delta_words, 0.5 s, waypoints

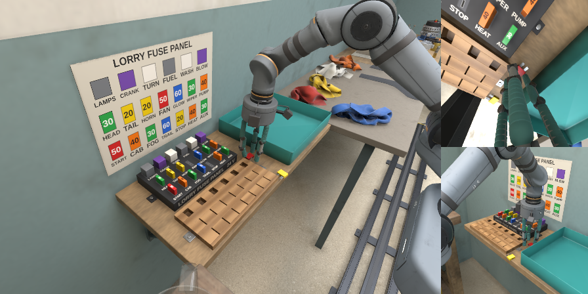R 120 513 638, -4 100 -1, -66 -1 75, 40. Base. Camera 542, 2 61 79, 100 -3 0

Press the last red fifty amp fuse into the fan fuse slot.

R right 5 up 5 away 3 ccw 3 tipright 3 close 39 B500499500
